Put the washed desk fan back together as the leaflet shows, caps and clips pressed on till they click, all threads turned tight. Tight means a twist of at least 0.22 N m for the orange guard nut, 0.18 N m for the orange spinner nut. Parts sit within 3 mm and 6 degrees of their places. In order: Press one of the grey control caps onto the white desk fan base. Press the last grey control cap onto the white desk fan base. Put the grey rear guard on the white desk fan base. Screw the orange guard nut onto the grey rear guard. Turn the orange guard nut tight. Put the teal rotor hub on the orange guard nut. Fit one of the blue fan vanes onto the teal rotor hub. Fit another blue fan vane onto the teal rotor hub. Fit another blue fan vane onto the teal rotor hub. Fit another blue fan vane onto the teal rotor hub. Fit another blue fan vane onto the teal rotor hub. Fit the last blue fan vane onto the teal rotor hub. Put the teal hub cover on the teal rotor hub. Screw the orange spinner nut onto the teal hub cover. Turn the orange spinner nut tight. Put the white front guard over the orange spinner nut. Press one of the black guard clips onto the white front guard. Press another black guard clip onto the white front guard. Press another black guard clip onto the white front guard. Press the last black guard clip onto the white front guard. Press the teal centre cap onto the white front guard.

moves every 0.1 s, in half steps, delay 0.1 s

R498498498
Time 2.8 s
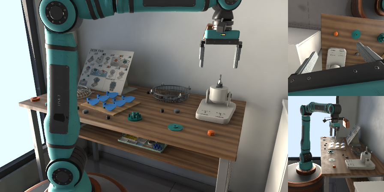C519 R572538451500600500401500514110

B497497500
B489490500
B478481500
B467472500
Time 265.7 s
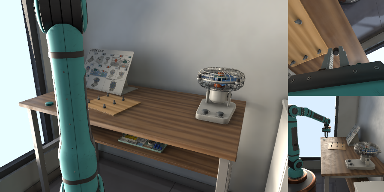C519 R414580524500600500428500431017

R522322499500476500500
R546332500498474500500
R580352502500472500500
R619382503500472500500
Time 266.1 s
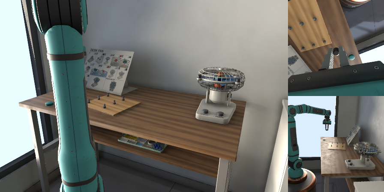C519 R419553524500600500438500422017

R647416505500472500500
R667450506498474498500
R677474507498476498500
R681490507498478498500
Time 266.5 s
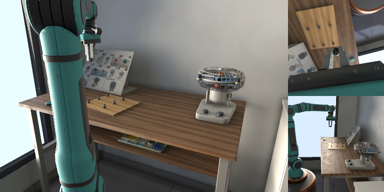C519 R443542525499600499450499413017

R683498508500478498500
R685500506500478498500
R685500506500478498500
R685500506500478498500
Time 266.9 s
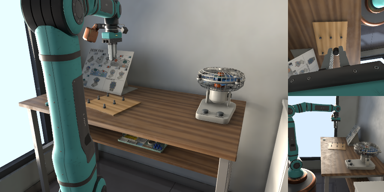C519 R471542527499600499461499408017

R683500508500478498500
R683500506501478496500
R683500506501478496500
R685502506500478498500
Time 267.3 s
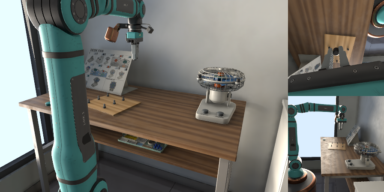C519 R499542528499600500473499404017

R685500508500478498500
R685502508498478498500
R683502508498478498500
R683500506500478498500
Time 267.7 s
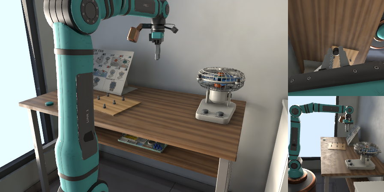C519 R528542530499600499485499401017

R683500506500478498500
R683500506500478498500
R683502508500478498500
R683502508500478498500
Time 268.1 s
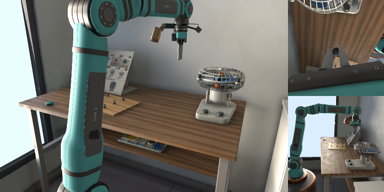C519 R556542531499600500497500400017

R683502508500478498500
R683500506498478498500
R683500506498480498500
R681500505498480498500
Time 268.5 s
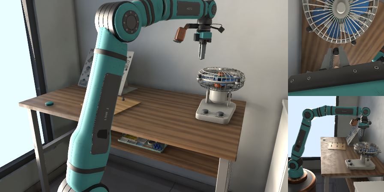C519 R585542532500600499509499400017

R681502507500478498500
R679502507500478498500
R679506507500478498500
R675514507500478498500
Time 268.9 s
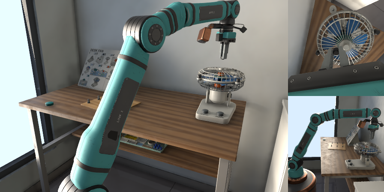C519 R613542534500600499521500402017

R647530505500478498500
R598550503500482498500
R550550501500488498500
R516534498
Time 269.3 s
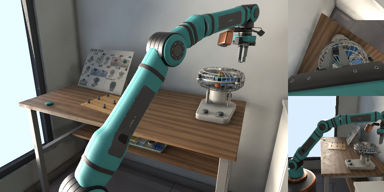C519 R632549535500600499531499405017

hold
hold
hold
hold
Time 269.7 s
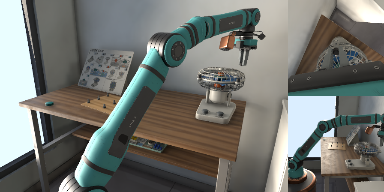C519 R633551535501600500532499405017

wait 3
R496496499
hold
hold
R496518497
R498538498
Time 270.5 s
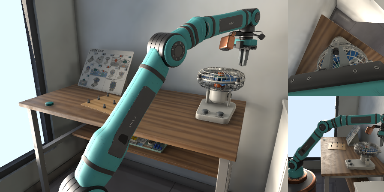C519 R633551535501600500532499405017

R498552500
R498548500
R498540500
R498534498
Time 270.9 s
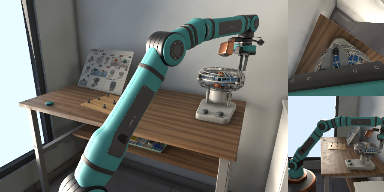C519 R633559535501600499532499405017

R498532498
R496530497500500500500
R496522497
R496520497
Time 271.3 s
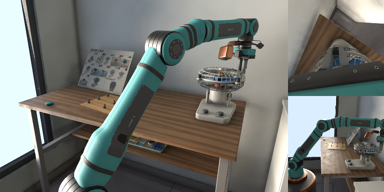C519 R633562535502600500532500405017

R496510497
R496500497
R496498497
hold
